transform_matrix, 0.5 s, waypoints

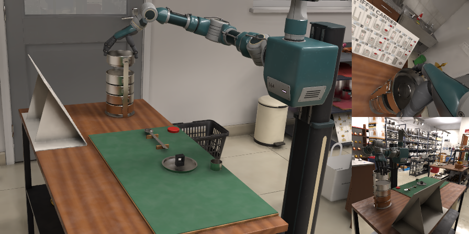R 481 -616 270, 3 -5 -100, 93 -38 5, 96, tips 15 -19 119, 22 114 120, 4 114 122, -13 111 120, -28 104 103. Base. Camera 1129 1317 737, -41 -85 -34, -91 41 5
matrix: 0.377 0.926 0.034 0.481 0.926 -0.376 -0.045 -0.616 -0.029 0.048 -0.998 0.270; gripper: 0.096; thumb: 0.015 -0.019 0.119; index: 0.022 0.114 0.120; middle: 0.004 0.114 0.122; ring: -0.013 0.111 0.120; little: -0.028 0.104 0.103
base: 0.000 0.000 0.000

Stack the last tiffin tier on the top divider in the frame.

matrix: 0.379 0.925 0.035 0.482 0.925 -0.377 -0.044 -0.615 -0.027 0.050 -0.998 0.234; thumb: 0.012 0.001 0.123; index: 0.020 0.098 0.125; middle: 0.004 0.098 0.125; ring: -0.011 0.101 0.123
